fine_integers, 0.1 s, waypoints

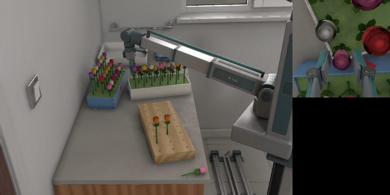R 854 75 135, -8 -4 -100, -43 90 0, 34. Base. Camera -293 1513 983, 51 -70 -49, -82 -58 -3
85442,7482,13522,6753,-29817,289,3391,0,0,0

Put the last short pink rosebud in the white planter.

85432,7478,16001,6778,-29900,272,3391,2,26,-2
